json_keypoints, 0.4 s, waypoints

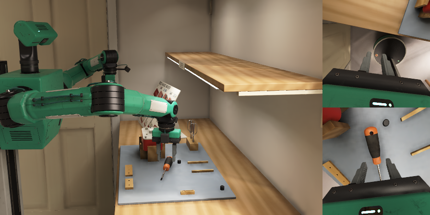R 621 -102 64, -1 1 -100, 98 -21 -1, 50. L 342 340 238, 0 0 -100, 11 -99 0, 26. Base. Camera 595 -1499 577, 0 98 -21, 100 -1 -1
{"right": {"points": [621.9, -102.9, 183.6, 587.0, -94.2, 63.9, 655.3, -108.9, 63.3]}, "left": {"points": [342.5, 340.2, 358.5, 344.6, 317.0, 238.5, 339.7, 363.2, 238.5]}, "base": [0.0, 0.0, 0.000]}

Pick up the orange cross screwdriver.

{"right": {"points": [622.1, -104.6, 147.5, 587.1, -96.0, 27.9, 655.5, -110.6, 27.2]}, "left": {"points": [343.0, 340.0, 358.3, 345.1, 316.8, 238.3, 340.1, 363.0, 238.3]}}
